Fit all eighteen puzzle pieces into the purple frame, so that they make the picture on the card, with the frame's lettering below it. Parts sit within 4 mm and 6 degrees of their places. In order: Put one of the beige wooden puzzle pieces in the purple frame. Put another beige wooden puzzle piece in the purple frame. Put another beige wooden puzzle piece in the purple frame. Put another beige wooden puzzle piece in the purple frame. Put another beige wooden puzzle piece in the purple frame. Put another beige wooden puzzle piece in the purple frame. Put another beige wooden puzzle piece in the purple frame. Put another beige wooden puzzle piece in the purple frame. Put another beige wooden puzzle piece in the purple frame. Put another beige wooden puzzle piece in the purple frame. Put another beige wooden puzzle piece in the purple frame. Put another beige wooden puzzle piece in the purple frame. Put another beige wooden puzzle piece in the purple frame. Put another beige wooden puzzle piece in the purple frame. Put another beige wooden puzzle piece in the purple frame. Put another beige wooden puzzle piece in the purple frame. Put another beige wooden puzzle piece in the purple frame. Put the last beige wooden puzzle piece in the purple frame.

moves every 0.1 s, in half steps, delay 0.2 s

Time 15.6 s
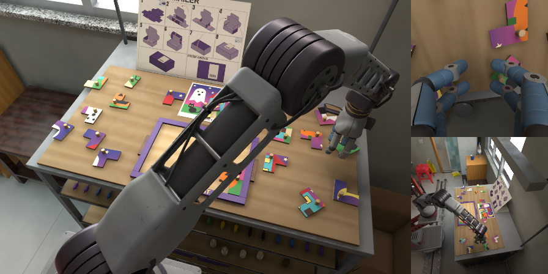C551 R600678386499600500542501591032t518476647i518524647m482523646r482477646e533573336

R548522514502506499500
R525518511502504499500
R511510504
hold
hold
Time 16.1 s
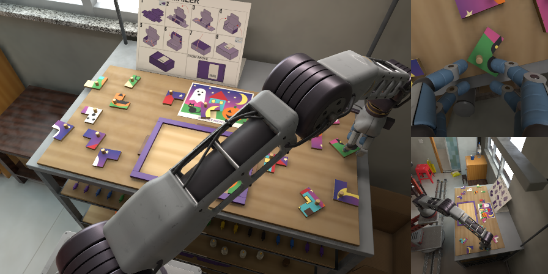C551 R611682389500600500548500588032t518476647i518524647m482523646r482477646e539585338

hold
R500512500500498500500t500502500i500498500m500499500r500501500
R500524500500496500500t500505500i500495500m500496500r500504500
R500530500t500505500i500495500
R500526500t500505500i500495500m500496500r500504500
R500520500t500505500i500495500m500496500r500504500
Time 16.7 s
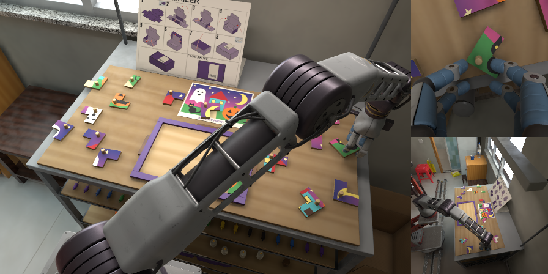C551 R611685389500600500546500589026t518479647i518522647m482522646r482478646e540587339

R500514500t500505500i500495500m500496500r500504500
Rt500505500i500495500m500496500r500504500
Rt500505500i500495500m500496500r500504500
Rt500504500i500495500m500496500r500504500
Rm500496500r500504500
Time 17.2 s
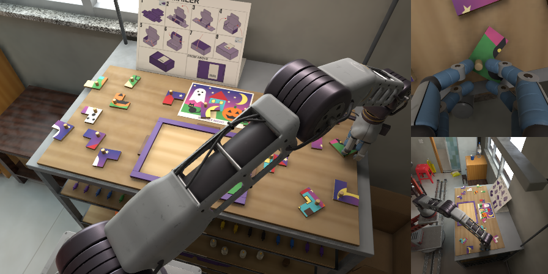C551 R611689389500600500546500589012t518486647i518515647m482516646r482484646e541588339

Rt500500499i500499499m500496500r500504500
Rt500504498i500494497m500496498r500504498
Rt500508496i500489495m500493496r500507496
Rt500511496i500486494m500490495r500510495
hold
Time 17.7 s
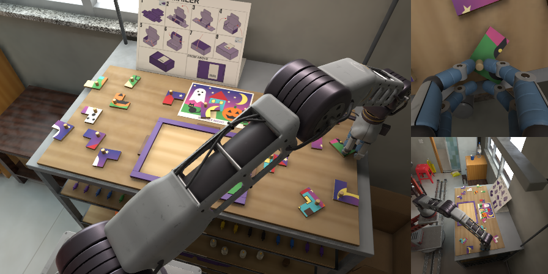C551 R611689389500600500546500589008t518488646i518513646m482510646r482490646e540588339

R500494500t500509497
R500480500
R500466500
R500456500
R493458498
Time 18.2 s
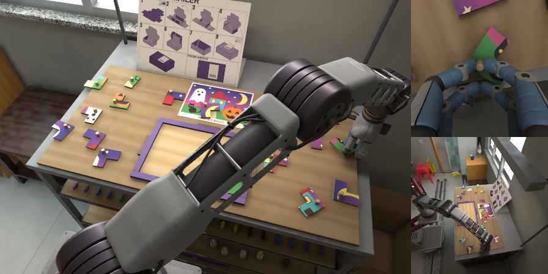C551 R611686389500600500546500589006t518490646i518512646m482506643r482494643e540586339

R479464497500502500500
R454476494498506501500
R423482492500510500500
R393488487500514500500
R371494485500518500500
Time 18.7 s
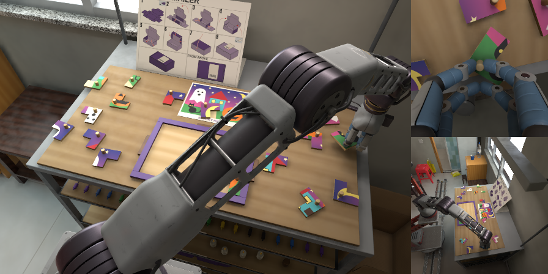C551 R605678388500600500548500587006t518490646i518512646m482506643r482494643e534575337

R359498484498520501500
R355500483498520501500
R354500481501520502500
R355500483501520502500
R355498483500520503500
